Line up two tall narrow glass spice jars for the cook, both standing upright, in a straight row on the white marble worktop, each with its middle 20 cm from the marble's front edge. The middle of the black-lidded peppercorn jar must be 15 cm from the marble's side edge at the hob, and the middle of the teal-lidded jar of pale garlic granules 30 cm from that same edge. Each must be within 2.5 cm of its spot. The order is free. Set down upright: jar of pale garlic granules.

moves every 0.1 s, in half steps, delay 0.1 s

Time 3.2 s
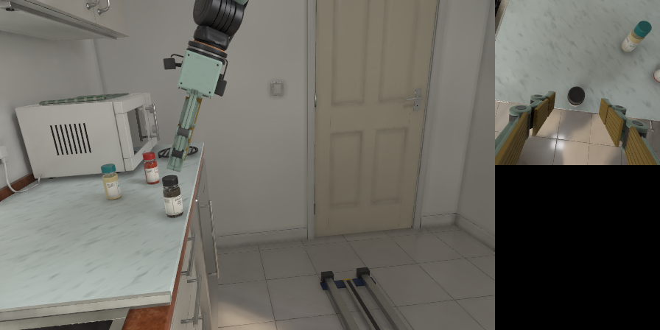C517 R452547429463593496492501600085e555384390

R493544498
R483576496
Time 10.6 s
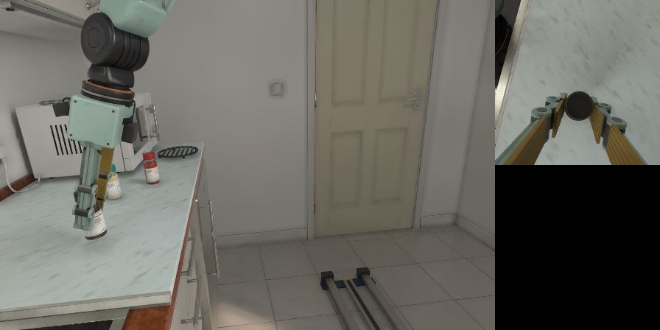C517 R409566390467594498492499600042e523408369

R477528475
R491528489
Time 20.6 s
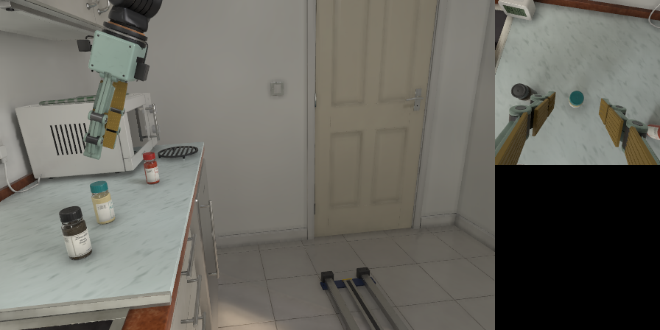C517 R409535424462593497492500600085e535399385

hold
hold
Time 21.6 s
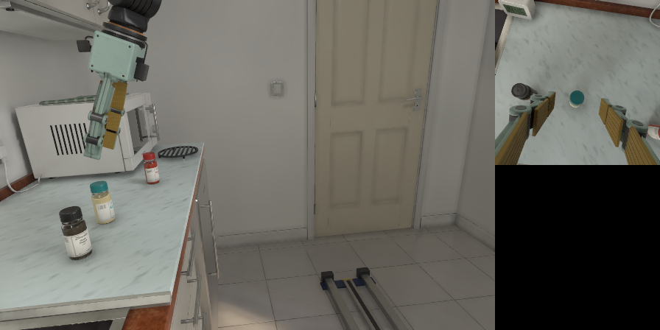C517 R409535424463593497491500600085e535399386

hold
hold
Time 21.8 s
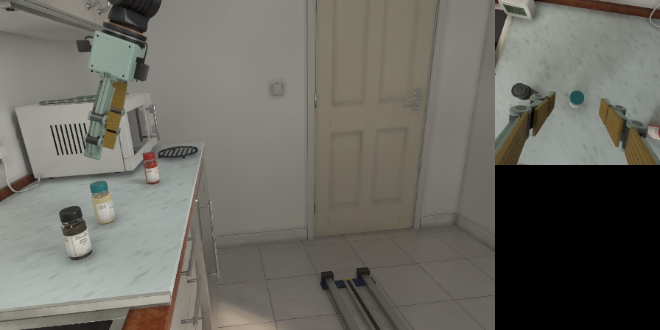C517 R409535424463593497491500600085e535399386

hold
hold
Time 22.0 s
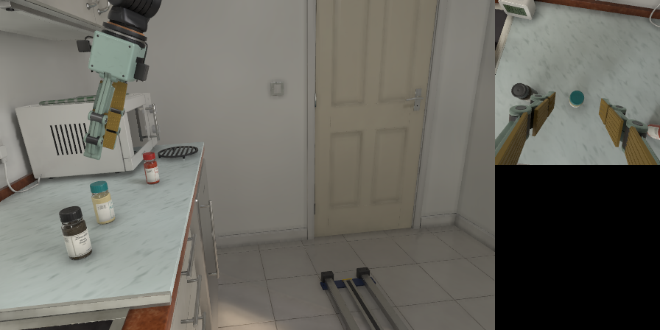C517 R409535424463593497491500600085e535399386

done
